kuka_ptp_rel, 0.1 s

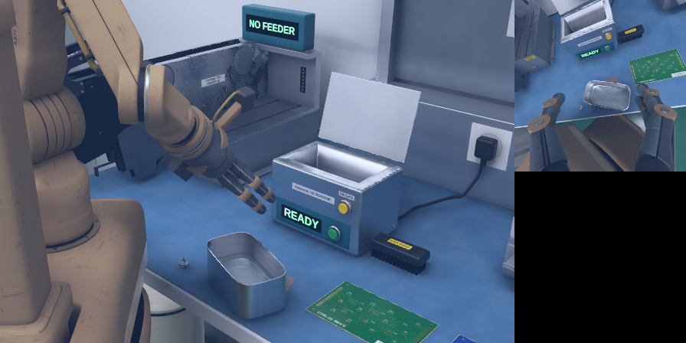R joints 127 3 143 43 66 -44, 79 -243 1088, 59 -42 -69, -75 -61 -26, 95, tips 0 -55 123, 10 54 124, -10 54 124. Torso joints 535. Camera -677 -239 1436, 91 -4 -41, -4 -100 0

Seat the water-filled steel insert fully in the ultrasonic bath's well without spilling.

PTP_REL {A1 -6.08, A2 2.72, A3 -0.19, A4 4.95, A5 -8.18, A6 3.86}
GRIP(89.0)
SET_thumb({thumb_x 0.0, thumb_y 5.8, thumb_z 1.1})
SET_index({index_x 0.0, index_y -5.1, index_z 1.1})
SET_middle({middle_x 0.0, middle_y -5.1, middle_z 1.1})
